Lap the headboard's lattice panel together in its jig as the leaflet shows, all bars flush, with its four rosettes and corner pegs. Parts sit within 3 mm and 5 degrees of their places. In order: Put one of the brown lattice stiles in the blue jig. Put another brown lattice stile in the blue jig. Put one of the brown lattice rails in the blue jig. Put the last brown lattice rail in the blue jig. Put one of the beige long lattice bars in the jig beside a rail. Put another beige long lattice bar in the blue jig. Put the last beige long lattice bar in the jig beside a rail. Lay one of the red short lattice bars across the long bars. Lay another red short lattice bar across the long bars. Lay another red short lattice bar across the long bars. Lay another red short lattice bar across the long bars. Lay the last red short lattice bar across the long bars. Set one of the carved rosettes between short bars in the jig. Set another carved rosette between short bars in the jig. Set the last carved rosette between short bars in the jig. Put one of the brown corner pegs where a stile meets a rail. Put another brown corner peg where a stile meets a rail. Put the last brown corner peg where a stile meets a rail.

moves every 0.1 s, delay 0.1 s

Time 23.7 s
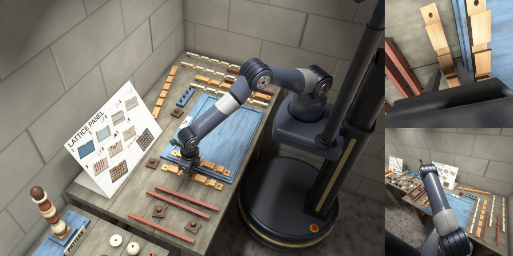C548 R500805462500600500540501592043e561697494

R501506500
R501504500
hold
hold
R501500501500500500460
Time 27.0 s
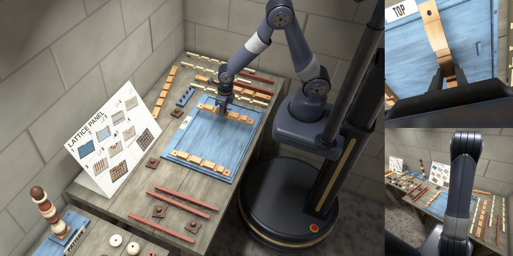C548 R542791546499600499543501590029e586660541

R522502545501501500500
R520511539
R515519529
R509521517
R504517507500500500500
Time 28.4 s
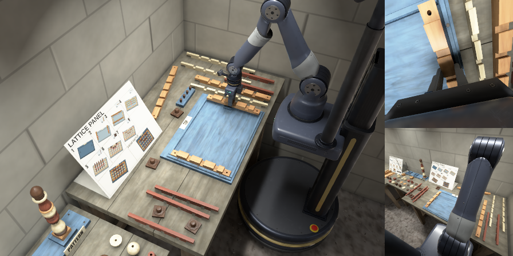C548 R552800567499600500543500590029e583664554

hold
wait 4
R501503503
R501506504
R501506503
R501505501
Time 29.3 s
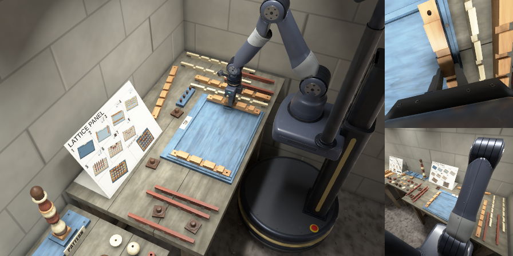C548 R553801568499600500543500590029e582666555

R501505500
R501506500
R500506500
R500505500
hold
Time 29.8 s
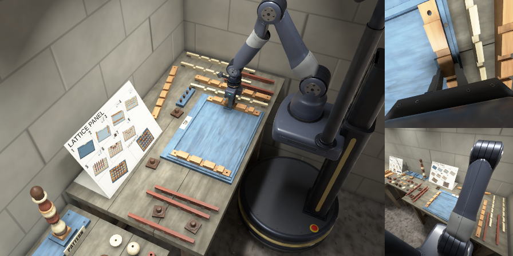C548 R552804568499600500543500590029e580667556

hold
R501502500500500500511
hold
hold
hold
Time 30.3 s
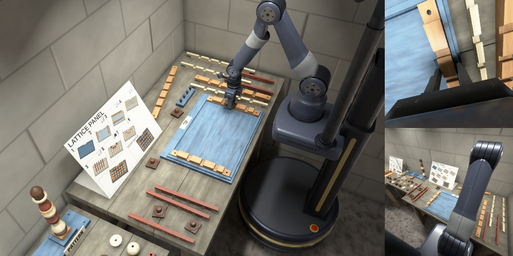C548 R553804568500600500543500590040e580668556

R501497500
R501489500
R499481501500501500500
R495475502500503500500
R482478508499509501500
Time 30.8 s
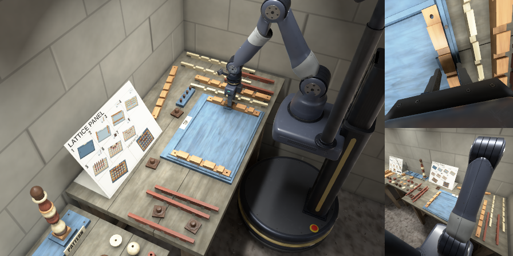C548 R552798568500600500545500589040e584664555

R462489516497518502500
R447499522496524502508
R439502525496528503500
R436501527497529504500
R437501528498529505500
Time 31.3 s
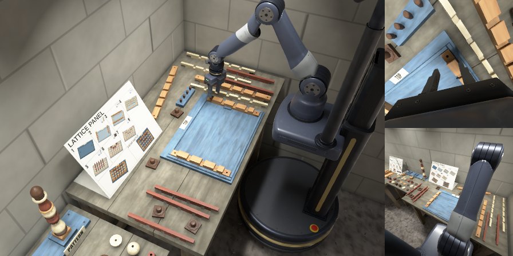C548 R523793580494600495579508560048e576672560

R437501527498529505500
R436501528498530505500
R435501528499530506500
R436501528500529506500
R440505527500528506500
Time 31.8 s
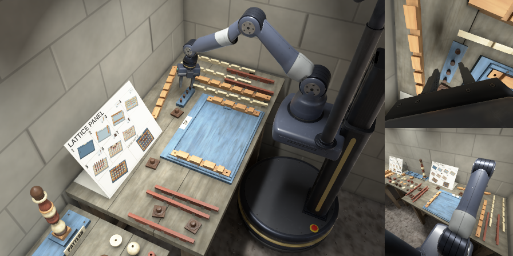C548 R491793593484599498598516514048e565687565

R446514525501526505500
R456519521501521504500
R473520513501512503500
R488515506501505502500
R496507502501502502500
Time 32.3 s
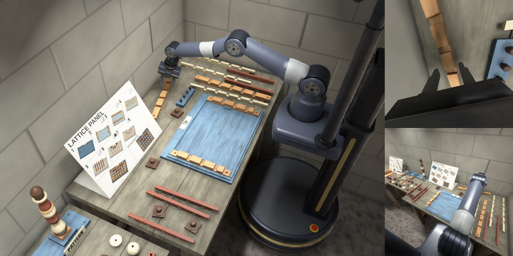C548 R468801604479598505595522478048e553714569

R500503500
hold
hold
R500507499
R500512499
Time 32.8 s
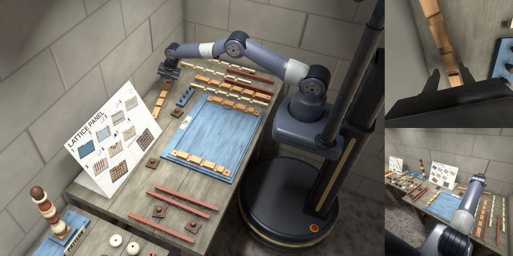C548 R467803604477597505595523477048e553716569

R501512499
R501509500
R501506500
R501504500
hold
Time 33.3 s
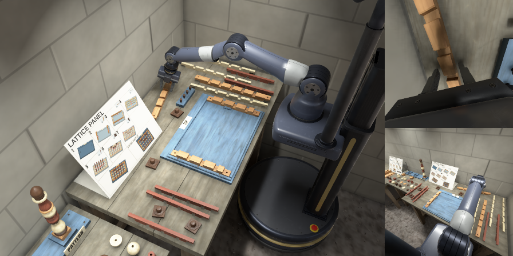C548 R467807603477597506595523477048e552719569

hold
R501500500500500500460
R501500500500500500460
R501500500500500500460
R501501500500500500461
hold
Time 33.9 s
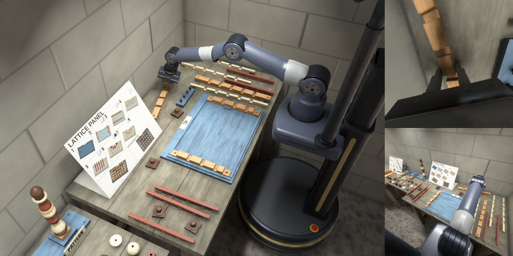C548 R467807603477597506595523477033e552719569

hold
hold
hold
R502493499
R505483497
R512470492500501501500
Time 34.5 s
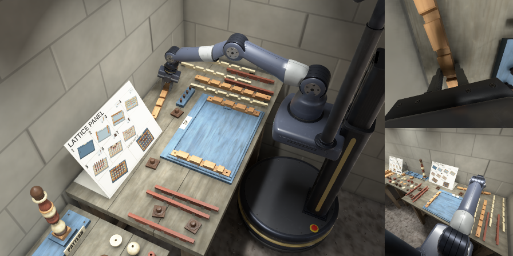C548 R468806603478597505595523477030e552718569

R522462486500502500500
R531467478500503499500
R536480472499504498500
R537491468499504498500
R536497465499504499500
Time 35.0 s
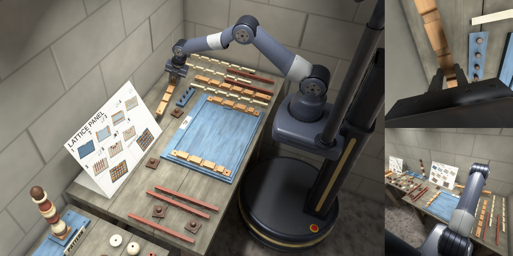C548 R482790592479598507593522472030e562688561

R534500462499504499500
R530500461499503498500
R527500458499503498500
R524500456500504499500
R520500456500504499500
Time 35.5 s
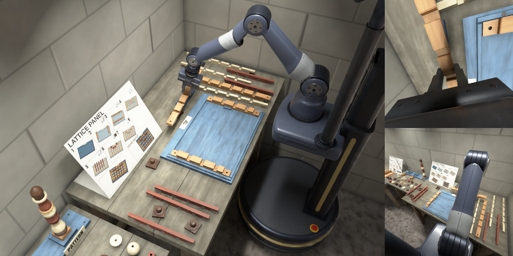C548 R497790573482598507592520466030e568676552

R517500454499504499500
R514499453499504498500
R511500454499503498500
R507504462499503499500
R505509470
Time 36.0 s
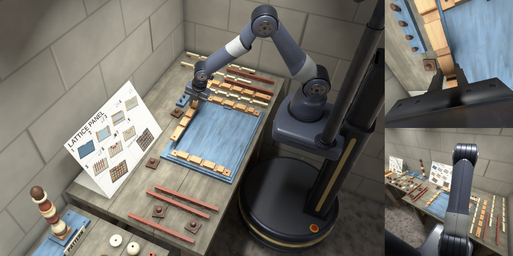C548 R506790546485599508589517459030e571671536

R503511483499501500500
R502511492
R501507499
hold
hold
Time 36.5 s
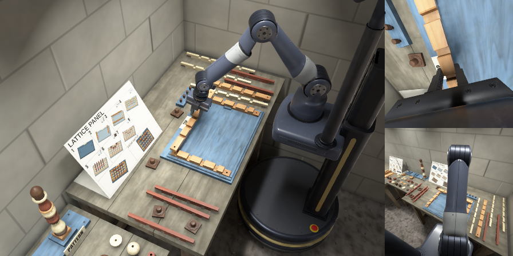C548 R507795539485599507589516457030e569673534

hold
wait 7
R502503502497500494500
R503505502494500489500
R502507501495500492500
R501508500
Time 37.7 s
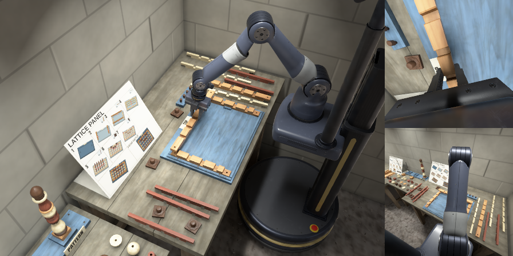C548 R507796540495600502590505457030e566676536

R501507500
R501507501
R501506501
R501505500
R501505500
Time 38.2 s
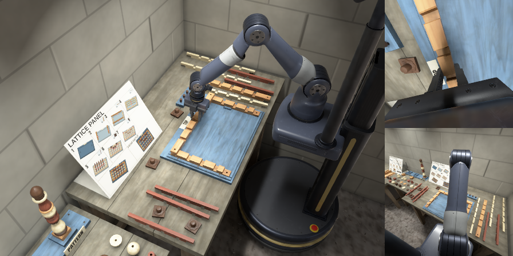C548 R507800539496600502590504457030e564678536

R501506500
R501507500
R502507500
R502504501
hold
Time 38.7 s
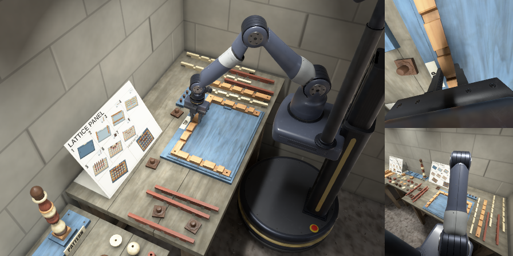C548 R507803539496600501590504456030e563680536

hold
R502501501
R502501501501500499511
hold
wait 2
R500498500
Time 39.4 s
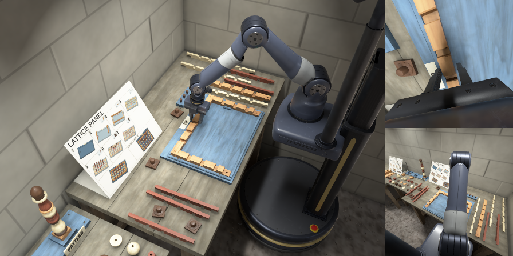C548 R508803539497600502590504456041e563680536

R500492500
R502485503500499500500
R510479513500492500500
R518477525499484500500
R527485539499474499500
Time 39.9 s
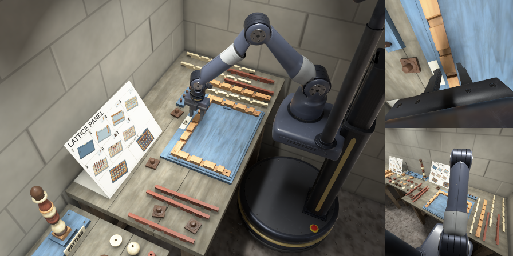C548 R510795543496600502593504465041e569673539

R535496550500467499506
R539501555500463499500
R538501554500463499500
R537500555501462499500
R538500555501462499500
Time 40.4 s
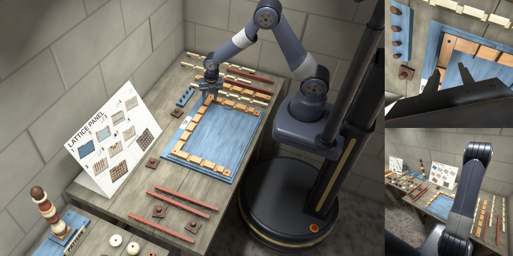C548 R526793568497600499598503520047e577669552

R538501555501462499500
R537503554501463499500
R536511552501465499500
R532519547501468499500
R522521532502478499500
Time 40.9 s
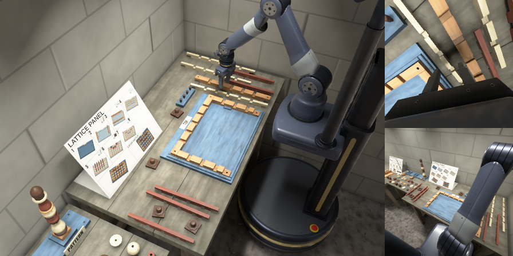C548 R546794598499600499562502578047e586668569

R510518515502489499500
R503510504
R501504501500499500500
hold
hold
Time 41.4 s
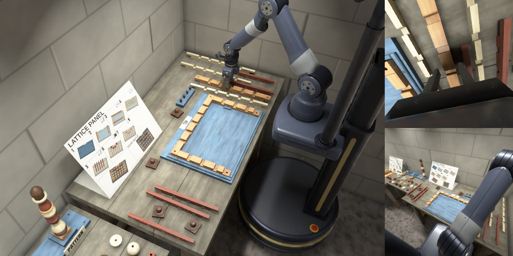C548 R552802607500600500544500590047e586673576

hold
hold
R500501499
hold
R500501499
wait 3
R500507500
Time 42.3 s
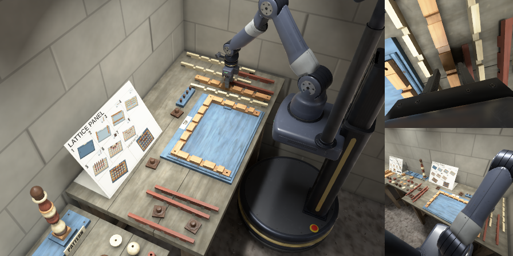C548 R552802607500600500544500590047e586673576

R500513500
R500512500
R501509500
R501506500
R501504500
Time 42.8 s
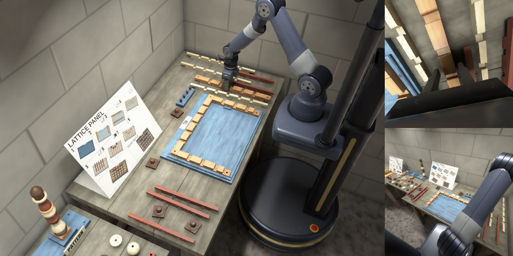C548 R552806607500600500544500590047e584676578

hold
hold
R500501500500500500460
R500501500500500500460
R501501499500500500460
